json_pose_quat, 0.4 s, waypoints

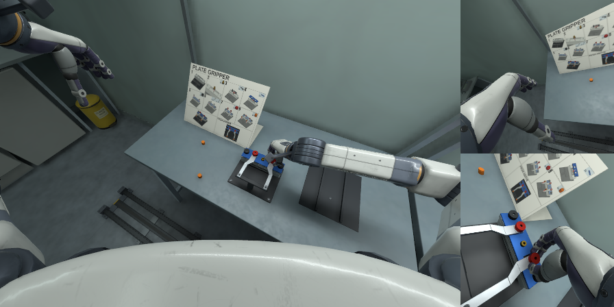R 468 -174 93, 0 1 -100, 98 20 0, 17, tips 15 30 124, 24 62 126, 6 62 125, -10 42 56, -22 42 51. L 472 337 413, 0 0 -100, -100 0 0, 96, tips 15 12 123, 21 -106 124, 4 -106 125, -13 -107 122, -28 -104 102. Camera 122 1 627, 58 1 -82, 1 -100 0
{"right": {"position": [0.468, -0.174, 0.093], "rotation": [0.002, -0.633, -0.774, -0.002], "gripper": 0.017, "thumb": [0.015, 0.030, 0.124], "index": [0.024, 0.062, 0.126], "middle": [0.006, 0.062, 0.125], "ring": [-0.010, 0.042, 0.056], "little": [-0.022, 0.042, 0.051]}, "left": {"position": [0.472, 0.337, 0.413], "rotation": [0.000, 0.708, -0.707, 0.000], "gripper": 0.096, "thumb": [0.015, 0.012, 0.123], "index": [0.021, -0.106, 0.124], "middle": [0.004, -0.106, 0.125], "ring": [-0.013, -0.107, 0.122], "little": [-0.028, -0.104, 0.102]}}

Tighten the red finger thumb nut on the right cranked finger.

{"right": {"position": [0.469, -0.175, 0.091], "rotation": [-0.001, -0.908, -0.419, -0.003], "gripper": 0.002, "thumb": [0.017, 0.044, 0.120], "index": [0.023, 0.054, 0.123], "middle": [0.006, 0.054, 0.122], "ring": [-0.010, 0.043, 0.056]}}
